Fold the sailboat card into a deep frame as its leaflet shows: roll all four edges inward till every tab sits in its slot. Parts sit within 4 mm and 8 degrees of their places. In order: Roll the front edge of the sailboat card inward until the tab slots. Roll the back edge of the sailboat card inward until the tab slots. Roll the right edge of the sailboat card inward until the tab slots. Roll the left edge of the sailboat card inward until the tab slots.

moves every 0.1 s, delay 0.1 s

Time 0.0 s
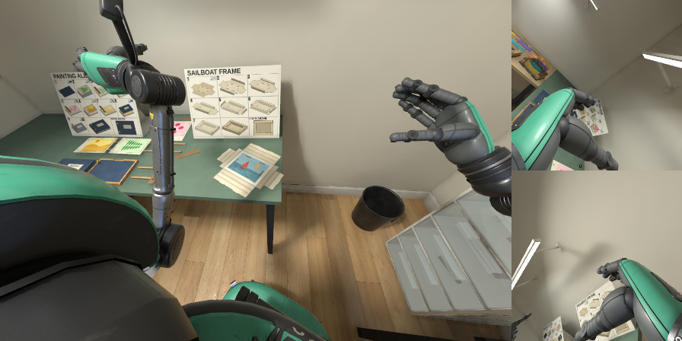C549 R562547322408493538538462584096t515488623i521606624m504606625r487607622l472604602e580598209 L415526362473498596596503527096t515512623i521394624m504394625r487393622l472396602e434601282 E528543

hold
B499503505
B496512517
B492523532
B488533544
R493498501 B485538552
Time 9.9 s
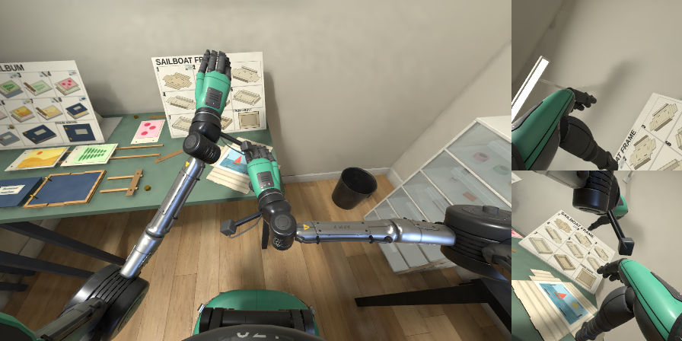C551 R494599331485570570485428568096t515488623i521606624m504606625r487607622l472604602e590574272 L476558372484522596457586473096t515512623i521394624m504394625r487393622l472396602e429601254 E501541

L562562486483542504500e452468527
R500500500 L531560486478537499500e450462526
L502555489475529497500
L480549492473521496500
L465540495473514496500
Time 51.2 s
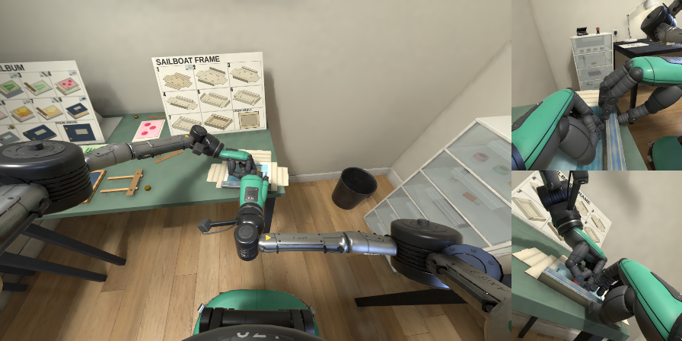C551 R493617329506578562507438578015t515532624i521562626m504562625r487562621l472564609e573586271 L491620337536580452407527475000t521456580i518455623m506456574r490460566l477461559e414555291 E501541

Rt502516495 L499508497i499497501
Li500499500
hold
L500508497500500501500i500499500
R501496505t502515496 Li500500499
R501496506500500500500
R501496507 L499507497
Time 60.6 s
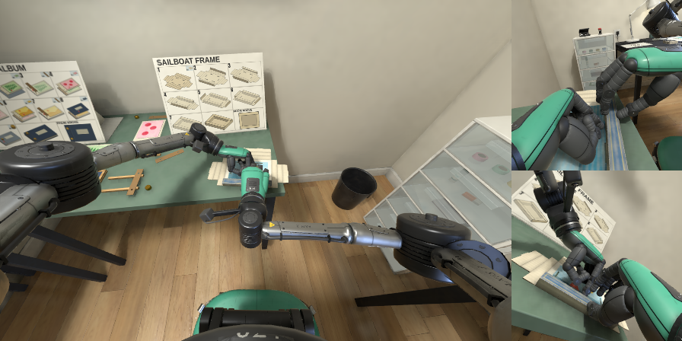C550 R493614334503581559505441581017t514530624i521562625m504562626r487562621l472564609e575584274 L490620341537581454407528474000t521456580i517451625m506456574r490460566l477461559e417557293 E501541

R503508510t502503501 L502519493
Rt503504501
Rt503505500 Li499497500
Rt503505500
Rt504505500
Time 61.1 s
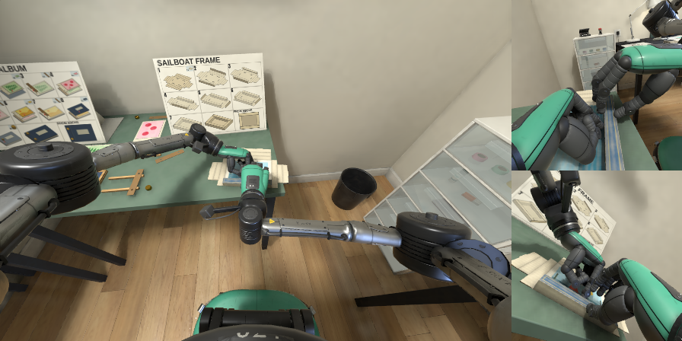C550 R493614335503581558505442581018t513529625i521562625m504562626r487562621l472564609e575584275 L490620341537581454408528474000t521456580i517451625m506456574r490460566l477461559e416557293 E501541

R503509509 Li499497501
R503509510t504506499 L500518493
R503509511 Li499496501
hold
R503509508t504507499 Li499497501
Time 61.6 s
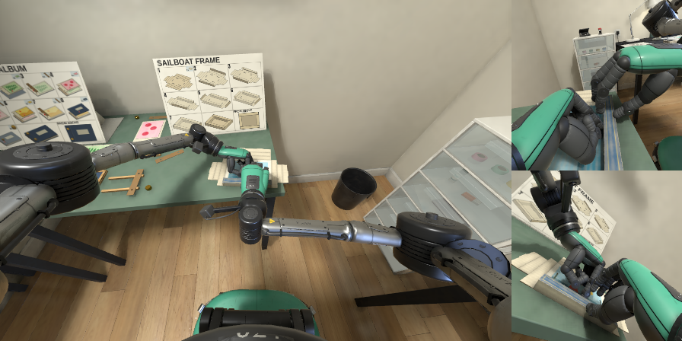C550 R493614336503581558505442581018t514529625i521562625m504562626r487562621l472564609e575584275 L490620341537581454407528474000t521456580i517451625m506456574r490460566l477461559e416557293 E501541

R502509504t505508498 L501518495i499496501
R502508500 L501518496
R501506497t504507498 L501518498i499497501
R500505497t503504499 L500518499i498495501
R500505499t501501500
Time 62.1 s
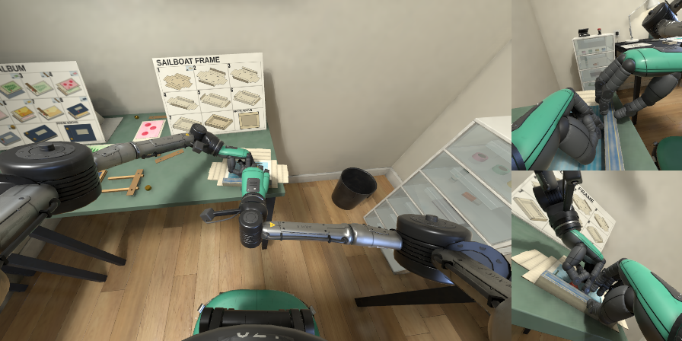C550 R493615333503581558505442581012t517535623i521562625m504562626r487562621l472564609e575584273 L491620341537580453407528475000t521456580i517453624m506456574r490460566l477461559e417557293 E501541

R500506501t498496501 L499518498i498494501
R500507502t497495501
R500507503 Li498493502
R500506503
R500505503 Li498492502
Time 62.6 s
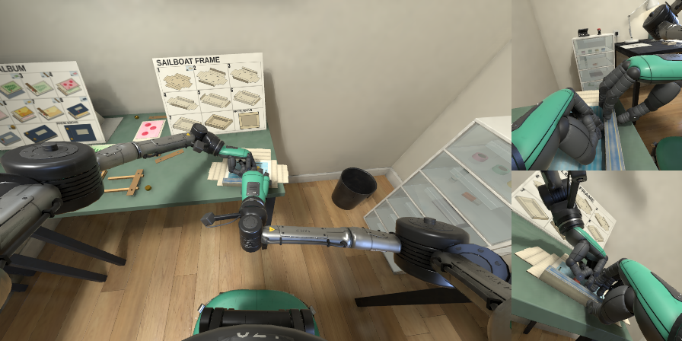C550 R493618333503581559505441581014t516533624i521562625m504562626r487562621l472564609e575585272 L491620341537580453407528475000t521456580i517454624m506456574r490460566l477461559e417557293 E501541

R500505502 Li498491502
R500505502
Rm500499500 Li497490502
Li497490502
Li497489502
Rm500498500 Li497488503
R500505503498500500500
R500506503496500500500 Li497487503
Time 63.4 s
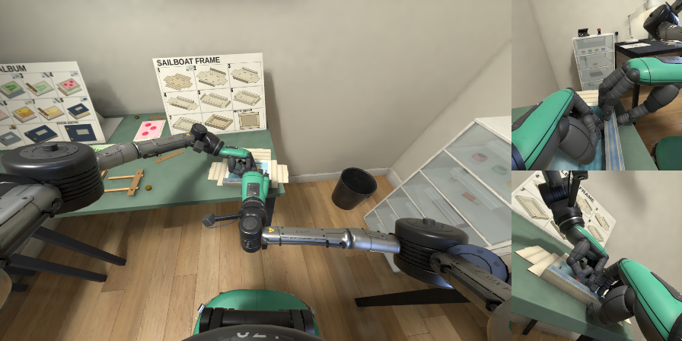C550 R493618333504580560505440580015t515532624i521562625m504563625r487562621l472564609e575586272 L491620341537580453407528475000t521456580i517453624m506456574r490460566l477461559e418557293 E501541

R500507504495500501500
R500508504495500501500m500497500
R500509504494500500500e501498503 Li497487502
R500510504494499500500
R501511504495499500500 Li497486503
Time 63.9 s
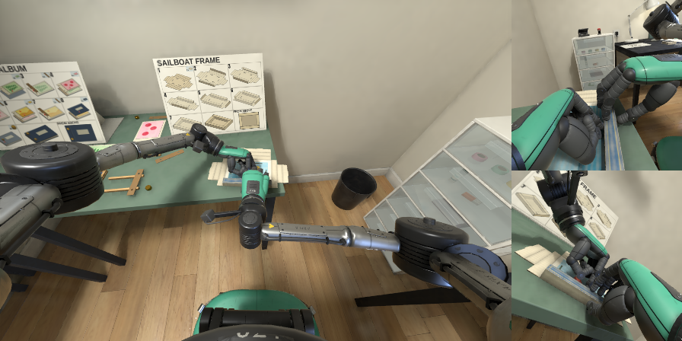C550 R493618334504583555505445583015t515532624i521562625m504563625r487562621l472564609e575585273 L491620341537580453407528475000t521456580i517452625m506456574r490460566l477461559e417557293 E501541

R501511503 Li496486503
Rm501497501
R501511503497500501500
Rm501496502 Li497487502
R500510503 L501516499
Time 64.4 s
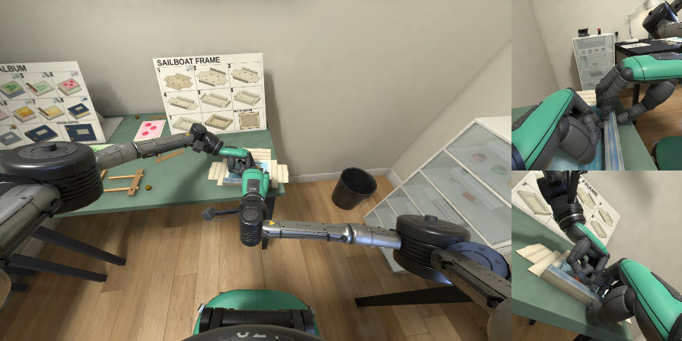C550 R493618334503584554505446584016t515532624i521562625m504563624r487562621l472564609e575585274 L491620341537580453407528475000t521456580i517451625m506456574r490460566l477461559e417557293 E501541

R500506502498500500500 L501510499
R500503501499500500500m500496501 L502505501i496486502
R500500500500500500500 L503500502
R500497498501500500500 L502496503501500501500i497487502
R500494497502500500500 L501492504502499500500i497490501
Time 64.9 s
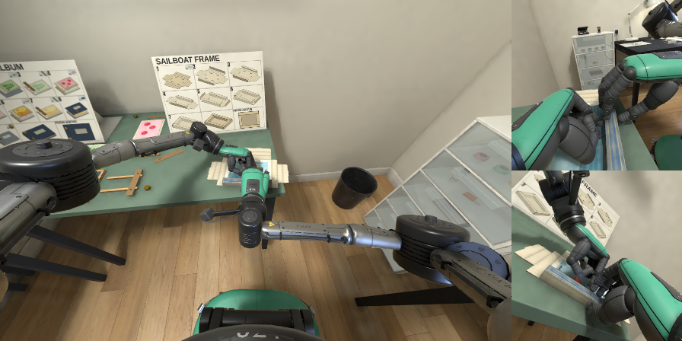C551 R493617332504584554505446584014t515532624i521562625m504561627r487562621l472564609e575584272 L491619340535581453407526475000t521456580i516444627m506456574r490460566l477461559e417556292 E501541

R500491496503499500500m500500499 L499491506504498500500i501506499
R500491496504500500500m500502499 L497492508507497500500i501509498
R500492497504500500500m500503499 L496493509510497499500i501509498
R500492497504500500500 L494495511511496499500
R500493497503500500500 L495497509510497499500
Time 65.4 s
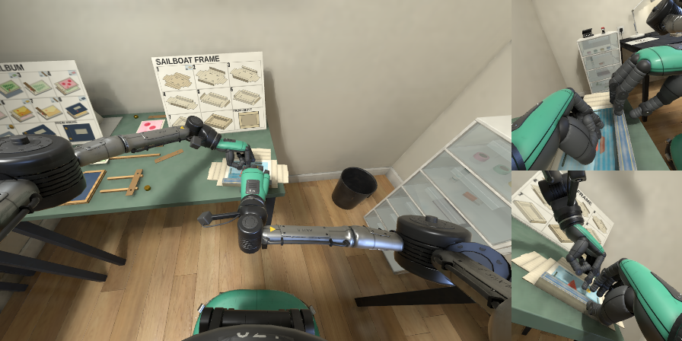C551 R493612330504580560505440580015t515532624i521562625m504561625r487562621l472564609e575584272 L490615345538586465408530474000t521456580i517451625m506456574r490460566l477461559e412553291 E501541

Re500497502 L498499505
hold
hold
hold
hold
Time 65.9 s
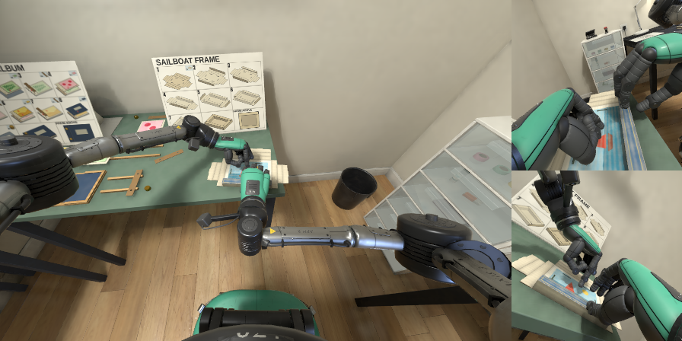C551 R493611330504579561505439579015t515532624i521562625m504562625r487562621l472564609e575584273 L489615347539588471409532475000t521456580i517452625m506456574r490460566l477461559e410552290 E501541

hold
R500500498 L500501499
hold
hold
L499500499
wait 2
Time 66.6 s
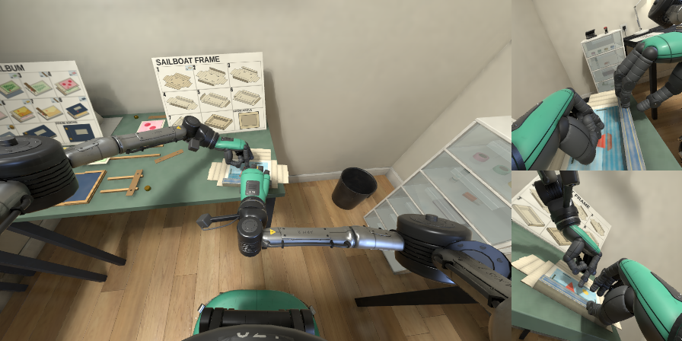C551 R493611329504579561505439579015t515532624i521562625m504562625r487562621l472564609e575584273 L489615347539587471409532475000t521456580i517452625m506456574r490460566l477461559e409552290 E501541

R504502499501497500500 L493501497505496502500
R510505498501493500500 L483501492512490504500
R512506498501491500500 L478501489515488504500
R512505498502491500500 L480500488514490504500
R511506500502491501500 L485501490512493504500
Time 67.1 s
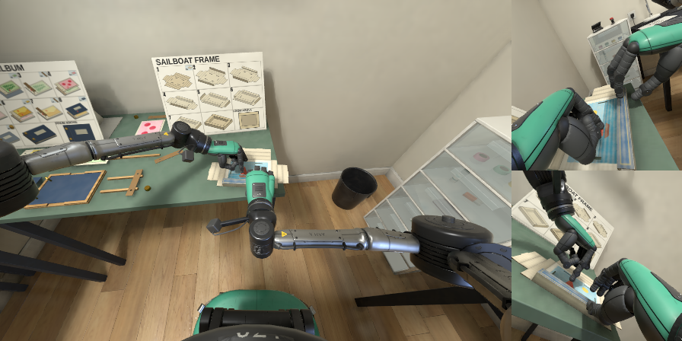C551 R496612329499578562498438578015t515532624i521562625m504562625r487562621l472564609e582582271 L483616345537592488411532468000t521456580i517452625m506456574r490460566l477461559e397549283 E501541

R510507500502492501500 L489502492510495503500
R509506501502494500500 L492504494507496502500
R507506501502494500500 L493505495505497502500
R505506501503495501500 L495504496503498501500
R505506501504496501500
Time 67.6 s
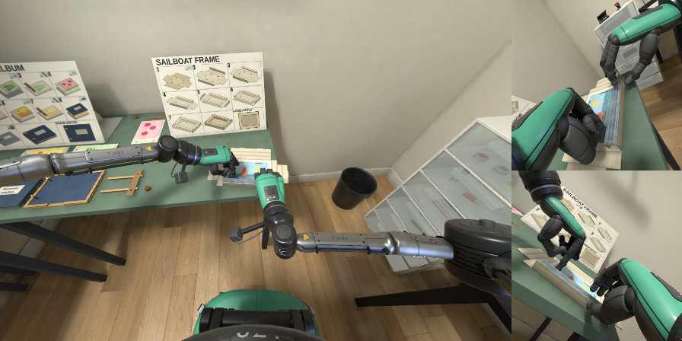C551 R501615329490576564488435575015t515532624i521562625m504562625r487562621l472564609e592578267 L476617342532595507412532465000t521456580i517452625m506456574r490460566l477461559e388545276 E501541

R503504501503497501500
hold
hold
R500500501 L500499497
R501500503 L500499495
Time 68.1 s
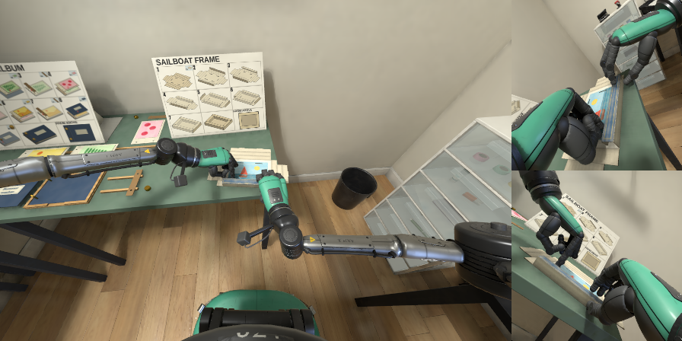C551 R502617330486573567485432572015t515532624i521562625m504562625r487562621l472564609e594577266 L476618341532594509412533464000t521456580i517452625m506456574r490460566l477461559e387545275 E501541

R504500505e503495503 L501500493501499500500
R508500506500498500500 L503500492500498500500
R510500508500497500500 L505500490500497500500
R511499510500496500500 L507499490500496500500
R512499515500495500500 L509500488500495500500
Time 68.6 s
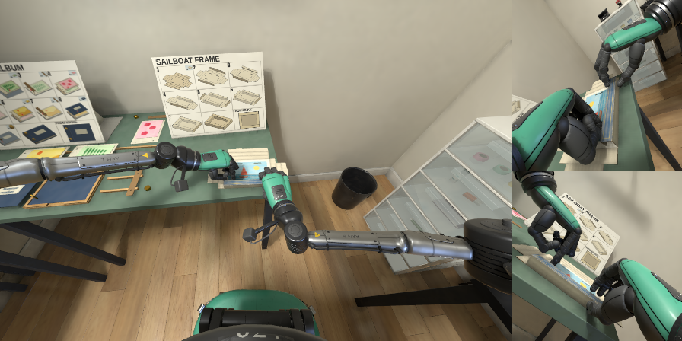C551 R505617333484573566484432571015t515532624i521562625m504562625r487562621l472564609e597574266 L477618338531594510413533462000t521456580i517452625m506456574r490460566l477461559e386544274 E501541

R512500519500495500500 L512500488500495500500
R510501523500494500500 L515499489500494500500
R508500527500493500500 L517499491500494500500
R503500529500493500500e500490509 L517499494500493501500
R498500529500493500500 L517500497500493501500
